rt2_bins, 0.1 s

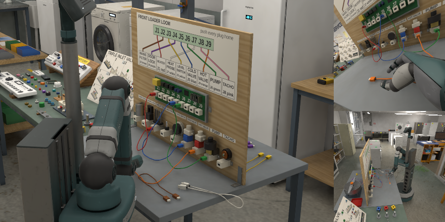R 23 589 54, -57 69 -44, 76 65 2, 18, tips 15 24 124, 15 70 126, 6 44 75. Base. Camera 456 -1381 995, -12 94 -33, 99 13 -1

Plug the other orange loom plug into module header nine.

0 124 136 126 126 128 129 206 128 128 128 128 128 128 128 128 128 128 128 128
